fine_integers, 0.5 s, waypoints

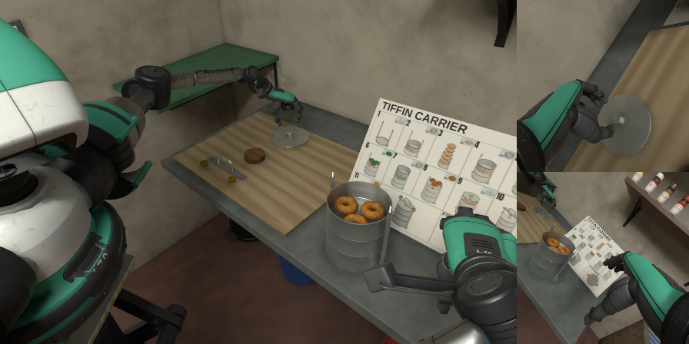R 651 38 278, 8 38 -92, 20 90 39, 96, tips 15 -12 123, 21 106 124, 4 106 125, -13 107 122, -28 104 102. L 348 792 83, 8 3 -100, -93 -35 -9, 44, tips 15 -17 124, 24 -76 125, 6 -77 125, -10 -40 66, -22 -39 60. Base. Camera 483 -313 706, -19 78 -60, 98 16 -10
65101,3772,27775,3269,30223,6065,9600,1497,-1209,12305,2110,10568,12423,396,10635,12531,-1253,10672,12161,-2814,10438,10222,34773,79182,8315,-25256,17423,-715,4427,1497,-1719,12435,2355,-7636,12542,623,-7657,12509,-969,-4043,6642,-2150,-3895,5981,0,0,0

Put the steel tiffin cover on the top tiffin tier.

65104,3775,27775,3266,30225,6066,9600,1492,-1200,12307,2112,10562,12425,393,10631,12533,-1256,10666,12164,-2816,10434,10224,34679,79088,3598,-25252,17415,-689,4415,1501,-1766,12450,2367,-7588,12552,620,-7688,12504,-972,-4054,6649,-2092,-3896,5972,1,0,2
